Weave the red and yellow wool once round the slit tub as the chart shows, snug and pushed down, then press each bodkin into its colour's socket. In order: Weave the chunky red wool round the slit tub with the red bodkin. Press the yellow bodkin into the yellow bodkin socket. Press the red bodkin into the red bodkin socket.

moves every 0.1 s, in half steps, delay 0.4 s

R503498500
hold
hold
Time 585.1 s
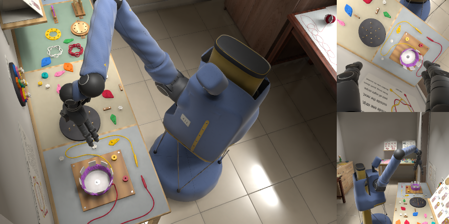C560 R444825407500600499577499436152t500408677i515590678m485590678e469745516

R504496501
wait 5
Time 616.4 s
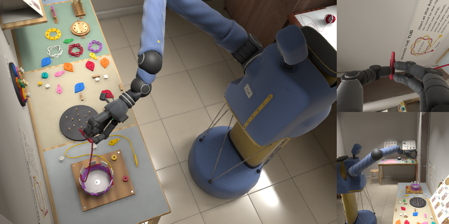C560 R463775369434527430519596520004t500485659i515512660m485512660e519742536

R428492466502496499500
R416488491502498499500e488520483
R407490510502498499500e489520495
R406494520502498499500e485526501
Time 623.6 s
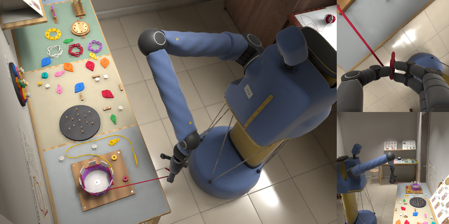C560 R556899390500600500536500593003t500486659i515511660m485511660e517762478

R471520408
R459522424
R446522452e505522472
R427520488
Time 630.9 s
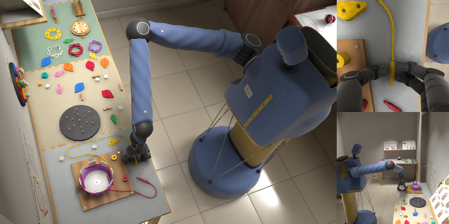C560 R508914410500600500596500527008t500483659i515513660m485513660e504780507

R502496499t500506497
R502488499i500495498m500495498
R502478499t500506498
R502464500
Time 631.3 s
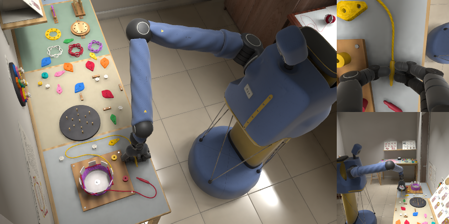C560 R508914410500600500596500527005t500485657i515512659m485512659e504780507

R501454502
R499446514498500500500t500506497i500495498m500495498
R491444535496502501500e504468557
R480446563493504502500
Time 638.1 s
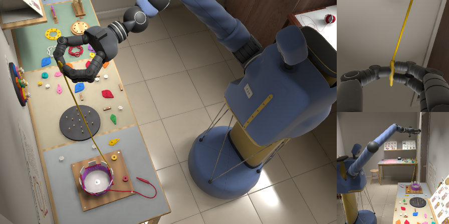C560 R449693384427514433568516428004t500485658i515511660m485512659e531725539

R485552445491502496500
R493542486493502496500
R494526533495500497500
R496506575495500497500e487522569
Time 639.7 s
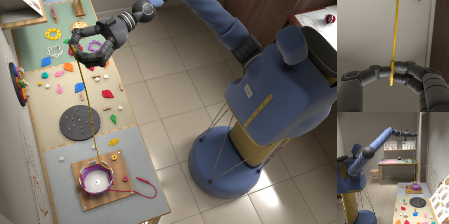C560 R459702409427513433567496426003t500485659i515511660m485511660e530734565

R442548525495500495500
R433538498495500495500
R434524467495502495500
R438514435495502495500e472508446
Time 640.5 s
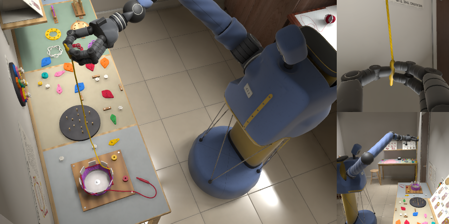C560 R444717413427515433565484425003t500485659i515511660m485511660e524745569

R491502395497502497500e484496405
R509498407497500497500e489496419
R528492427494500499500e496494441
R554490456492502498500
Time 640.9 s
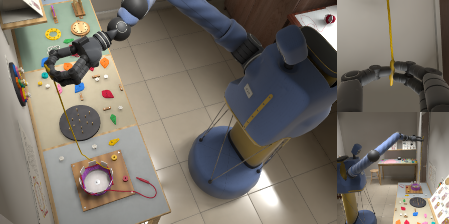C560 R435718392427514434564480425003t500485659i515511660m485511660e520743549

R576488478493502496500
R584496492493502494500
R583512490493502494500e501496502
R566532473493502494500e498502491
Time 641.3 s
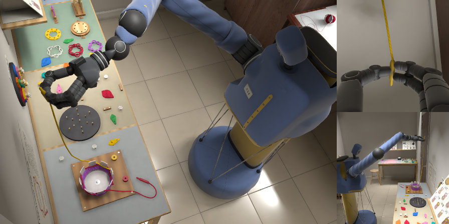C560 R440718376427514434563476426003t500485659i515511660m485511660e520740536

R548548454494500492500
R524552438494500492500
R501548430494502492500
R472536437493502494500e484524449
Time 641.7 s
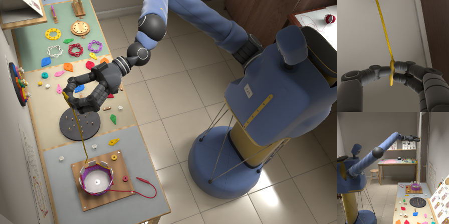C560 R456720373426513434560469427003t500485659i515511660m485511660e520739535

R451522455493500494500e485526461
R430506483493500494500e484530482
R414498506493500496500e483532496
R413492534493500496500e483530520
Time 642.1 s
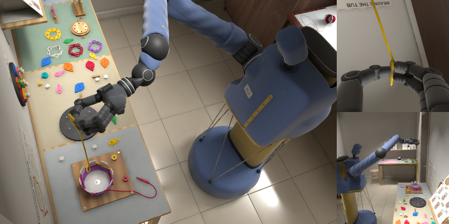C560 R456731359426514434558462428003t500485659i515511660m485511660e518743523

R423488559493500496500e484528541
R437488579495500497500e486528558
R443496587495502497500e488530565
R453508567495502497500e487532550
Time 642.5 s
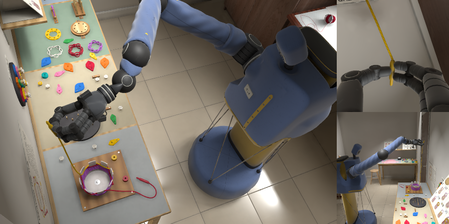C560 R438733359427515434555456429003t500485659i515511660m485511660e515748522

R456522536495500497500e485534527
R460536496493500494500e483536496
R463548466493502494500e483536471
R481546444493502496500
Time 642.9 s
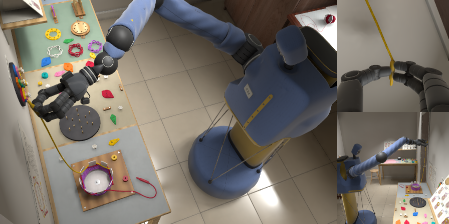C560 R425733376426514434553451431003t500485659i515511660m485511660e513753535

R502536433493502496500
R534524430495502495500
R561514431495500495500e498502450
R583506440495500495500e503494462
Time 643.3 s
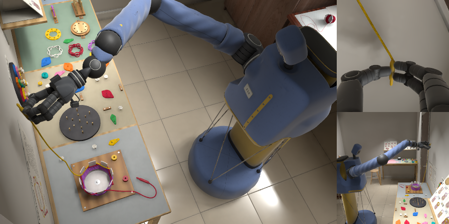C560 R416743370427514433551446433003t500485659i515511660m485511660e510759530

R599504450498500493500e504494468
R606508462500498494500e503496478
R608508473500498494500e503494486
R599506492500500494500e503494497
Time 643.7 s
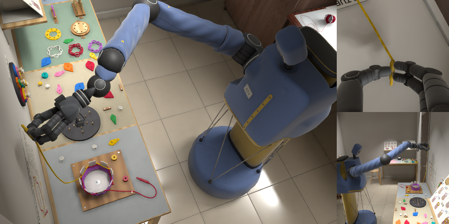C560 R427747356427515433548441435003t500485659i515511660m485511660e509759520

R586500509500500494500e502492509
R562494534498498491500e501496531
R539490557499498489500
R520498577499498489500
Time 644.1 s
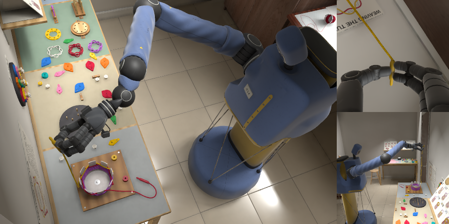C560 R449749351428517432546438436003t500485659i515511660m485511660e511757518

R510506585499498487500
R512528575499500487500e495522571
R528542554499500487500e494526558
R547550526499498487500e494522533
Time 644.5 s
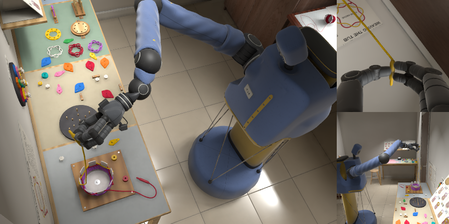C560 R459749362430520431542434438003t500485659i515511660m485511660e510757528

R561548503499498489500e495514511
R563540481499500489500
R555526468498500491500
R532512477501500494500
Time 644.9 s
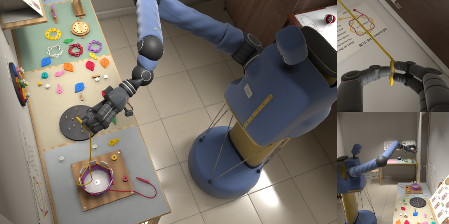C560 R464757374433525430537429439003t500485659i515511660m485511660e509761539

R515502491
hold
hold
R502496499500500500500
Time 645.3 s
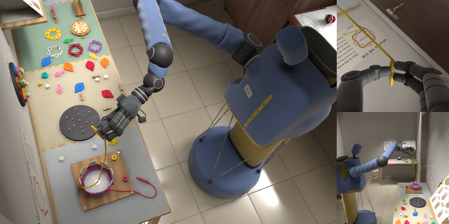C560 R475764370435528430532427440003t500485659i515511660m485511660e509761535

hold
R507498487
R517502463499500496500
R518502436498500493500e499496444
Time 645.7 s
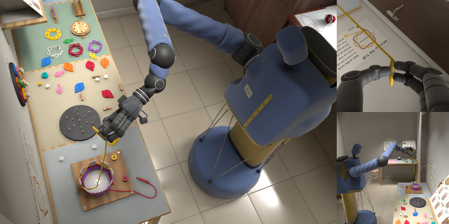C560 R475764370435529430532427440003t500485659i515511660m485511660e509761535

R502498418498500491500e501494428
R478492416500500492500e499502428
R448492425500500494500e497512437
R427494437498500493500e497518448
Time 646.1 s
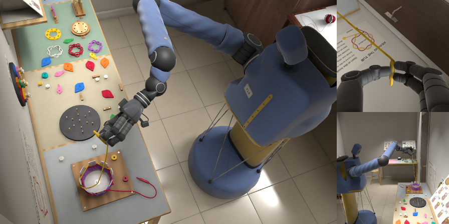C560 R477765363436530430530425441003t500485659i515511660m485511660e509760527

R416498446498500493500e496522452
R428504451497500495500e495524453
R456516454497500495500e496526460
R493530461498500493500e496526466
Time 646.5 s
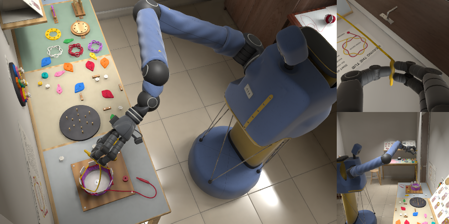C560 R466764346438534430525423441003t500485659i515511660m485511660e510760512

R531542466498500493500e494526474
R559546478498502493500e494526484
R575540496498502491500e493522496
R582532520498500491500e492514517
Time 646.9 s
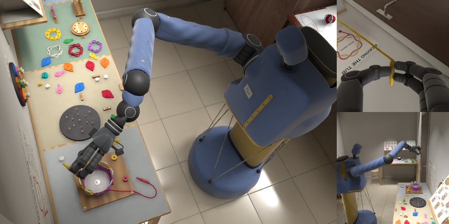C560 R456769336440537429521422441003t500485659i515511660m485511660e510763503

R578520550498500491500e489508543
R568512575500500492500e489508561
R554508592500500492500e489508576
R537510600502500492500e491510586
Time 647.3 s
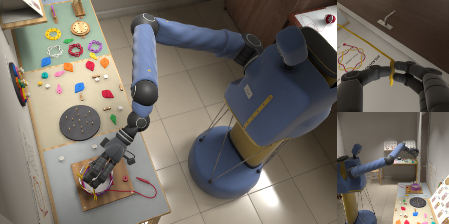C560 R471778335442539429515419443003t500485659i515511660m485511660e508766503

R523510605502500492500e493512593
R508506599502500492500e495516594
R489500586502500492500e498516584
R467498566502500492500
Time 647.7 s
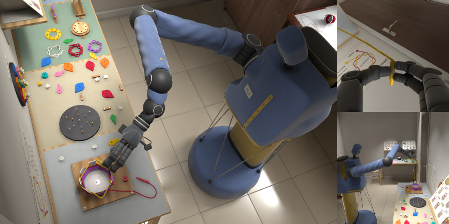C560 R482781354443541429511418444003t500485659i515511660m485511660e506767519

R442494543500502490500
R426496523501502488500
R419510509501500488500
R428526507500502490500e492532515
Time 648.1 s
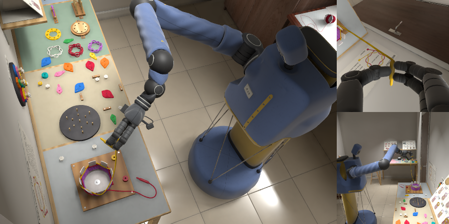C560 R480782373446544429507418444003t500485659i515511660m485511660e506770536

R446542518498502491500e493534521
R473546533498502491500
R500546551498502491500
R528538563500502492500
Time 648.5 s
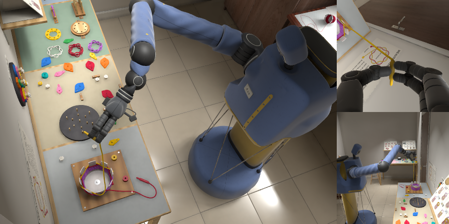C560 R462785376449549430499418443003t500485659i515511660m485511660e504775539

R554528565500502490500
R571514553500502490500e510506552
R582506527502502490500e508490527
R588498495502500490500e503480495
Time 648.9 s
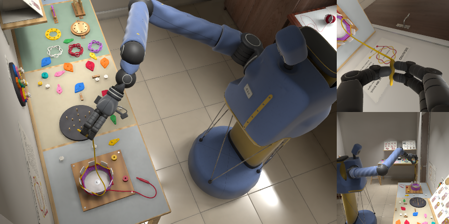C560 R461795387451552430492417444003t500485659i515511660m485511660e504782550

R584492461502500492500
R579492437502502492500
R573492421502502492500
R570496418501502494500e496472415
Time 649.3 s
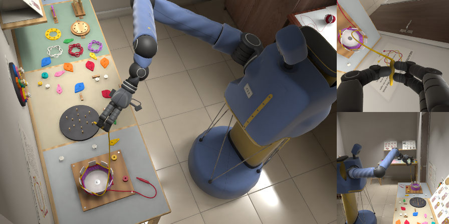C560 R477798393454555430486418445003t500485659i515511660m485511660e506781555

R563504429501502494500e498480425
R552516455501502494500e497494454
R541530494499500494500
R529542532500502492500
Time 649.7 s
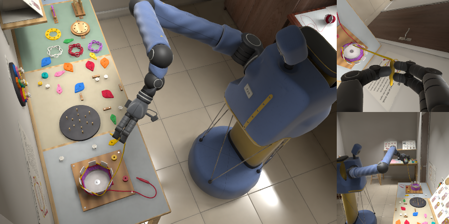C560 R493797378456558431481419444003t500485659i515511660m485511660e505774538

R516550568500502490500
R504548583502502490500
R489538588503502488500e504536592
R478532581503504488500
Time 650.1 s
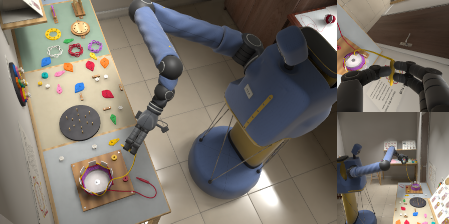C560 R501804376458560432476421444003t500485659i515511660m485511660e504774534

R470536573500508492500
R462546569499510496500
R455554571499510496500e513550581
R454556575499512496500e518546587
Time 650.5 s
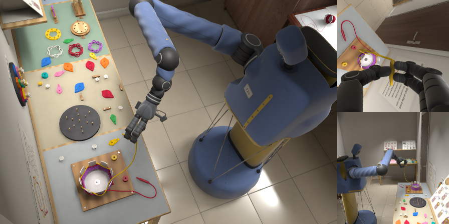C560 R499813394461564434468423444003t500485659i515511660m485511660e505782552

R455556580499512496500
R456556578499512498500
R454558577499514498500
R456558576499514498500e530544578
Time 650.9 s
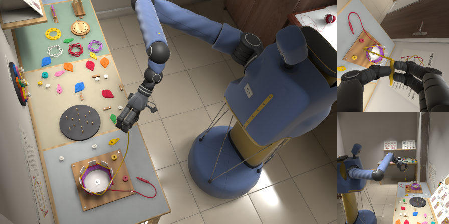C560 R489825410458565436461424448003t500485659i515511660m485511660e507791568

R459560574499512496500e533538574
R463564573499512496500e536538573
R469572575499512498500
R476576570499512498500
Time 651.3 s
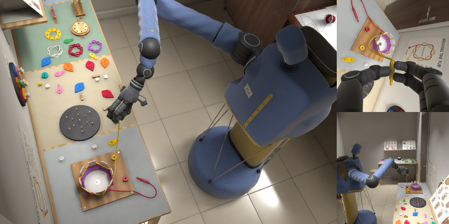C560 R478838428454565440454424453003t500485659i515511660m485511660e512801585

R484580566499512498500
R491584562499512498500
R495588561499512498500e541534558
R498590559499512498500e540528555
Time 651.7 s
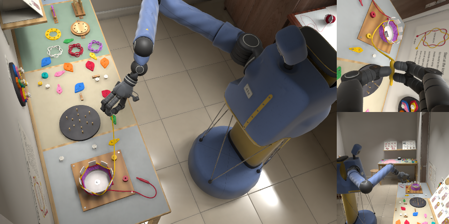C560 R470854444451566443448425458003t500485659i515511660m485511660e520810600

R498588557499512498500
R499584555499510498500
R499570547499508498500
R501558539
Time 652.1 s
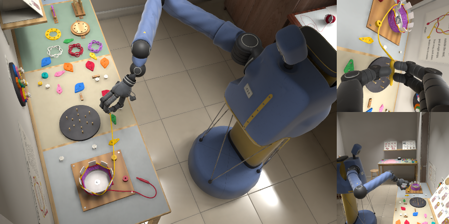C560 R468874457447566447443426464003t500485659i515511660m485511660e527816611

R501546531500502500500
R500538525
R499532520
R500524518
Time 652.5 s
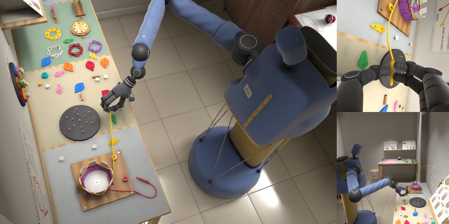C560 R467890468445567450440427468003t500485659i515511660m485511660e534822619

R501510511
hold
hold
R499490489493502496500
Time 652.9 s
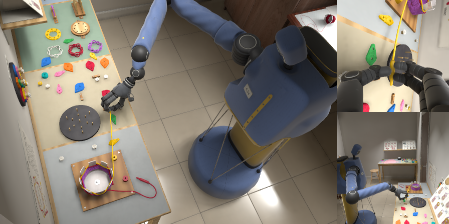C560 R466898473445567450440427469003t500485659i515511660m485511660e538824623

R493482478483504494500
R489474468475508492500
R487468462470510488500
R483466459466510487500
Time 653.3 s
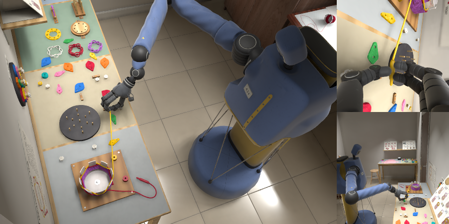C560 R466898473445566449439427470003t500485659i515511660m485511660e538824623

R483468459464510487500
R485468459464510487500
R485466459464510489500
R485468459466510489500
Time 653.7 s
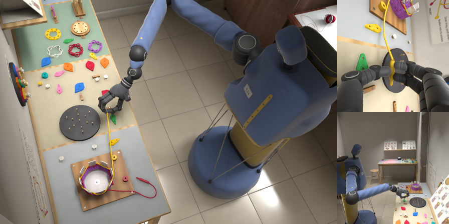C560 R463892465447559440431428490003t500485659i515511660m485511660e538826622

R486466457464510489500
R486470455464510489500e489514485
R487474452464510489500
R491480444466510489500
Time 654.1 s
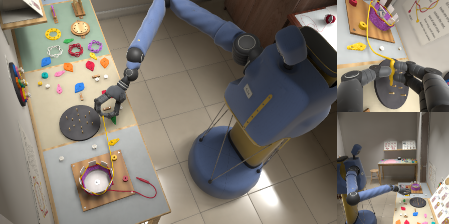C560 R459886455447548430424436514003t500485659i515511660m485511660e536829620

R495488437466510489500
R499494428464510489500
R503500422464510487500
R506502419466512487500e468558438
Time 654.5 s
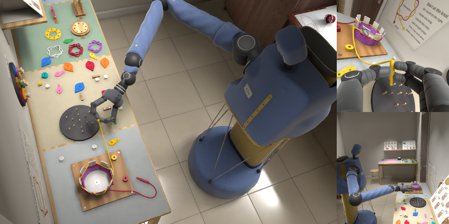C560 R456880445445534423420450535003t500485659i515511660m485511660e533833615

R506504419466512489500e468562430
R512512420466512489500t500519487i500484491m500484491e475574428
R521524425466512489500e482584430
R538540437467510490500e492590432
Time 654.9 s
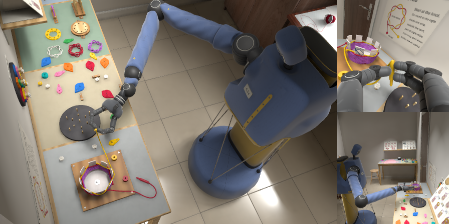C560 R455880428442520421420470551003t500485659i515511660m485511660e526844604

R556552450473508493500e504592441
R569542470481506495500e512576460
R579526482488506497500e514558477
R579508491494504500500e513540491
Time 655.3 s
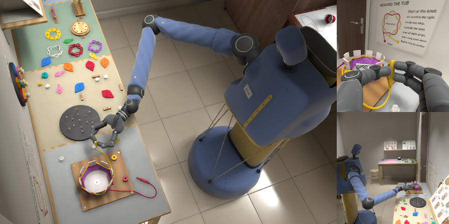C560 R459885412437506422422492562003t500485659i515511660m485511660e522860589

R567496496
R540494497
hold
R502498499
